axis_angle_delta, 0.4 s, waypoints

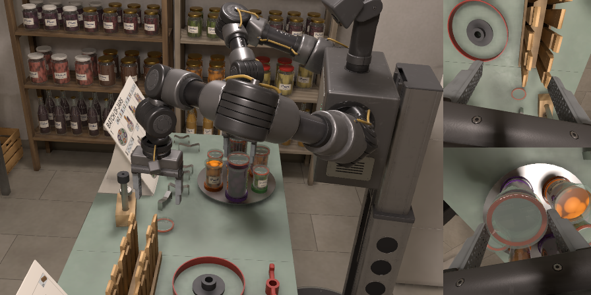R 362 -57 169, 0 0 -100, 98 -21 0, 77. L 503 389 300, 0 0 -100, 100 -1 0, 87. Base. Camera 223 1322 993, 12 -86 -50, -99 -16 4

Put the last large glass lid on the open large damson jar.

right position: 0.0 0.0 -2.0; rotation: 0.12 -0.99 0.07 0.1; gripper: 6.7
left position: 0.0 0.0 0.0
base: 0.0 0.0 0.0
